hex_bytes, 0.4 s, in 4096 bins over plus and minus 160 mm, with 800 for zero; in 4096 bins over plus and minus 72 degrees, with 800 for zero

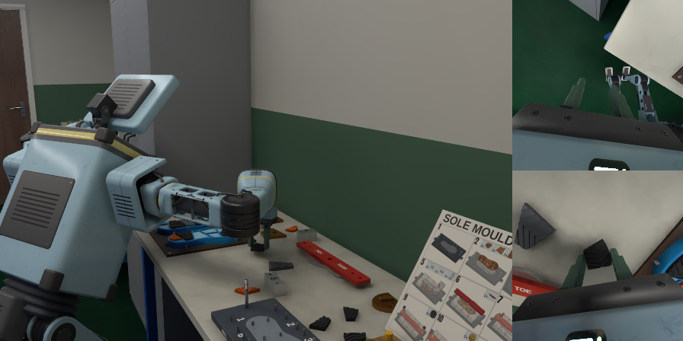R 3 556 1478, 0 100 0, -89 0 46, 45. L -577 459 1886, 1 100 0, 66 0 -75, 44. Base. Camera 584, 0 21 98, 100 1 0

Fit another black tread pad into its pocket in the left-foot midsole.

5F7B614BB8017F8934A3A8008008008008008009A6800800800
